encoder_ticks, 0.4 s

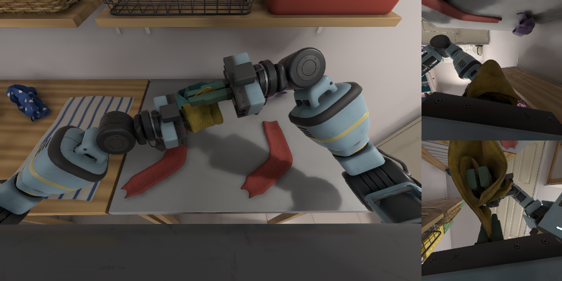R joints 75 24 -38 108 110 -62 -60, 439 31 248, -20 97 -15, -92 -24 -30, 3. L joints 67 41 -52 124 72 -23 153, 466 0 179, 34 -94 -7, 92 31 24, 3. Torso joints 395. Base. Head 0 56. Camera 190 0 467, 56 0 -83, 0 -100 0
2905,2318,1611,3279,3303,1339,1367,3,2805,2515,1458,3461,2866,1787,3791,3,395,0,0,2048,2047,2684

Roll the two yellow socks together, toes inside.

2878,2314,1638,3296,3288,1320,1198,0,2825,2505,1462,3447,2879,1775,3794,0,395,0,0,2048,2046,2682
